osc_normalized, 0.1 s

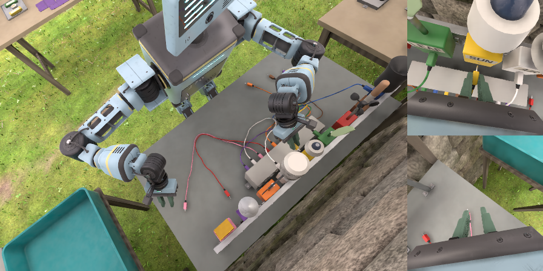R 443 -468 138, 38 -31 -87, -63 -78 0, 26. L 597 56 184, 50 1 -87, 1 -100 -1, 13. Base. Camera 681 -303 972, -40 14 -90, 61 77 -16

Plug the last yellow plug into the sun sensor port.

[0.000, 0.000, 0.000, 0.000, 0.000, 0.000, 0.53, 0.016, -0.001, -0.003, 0.000, 0.000, 0.000, 1.00, 0.000, 0.000, 0.000]
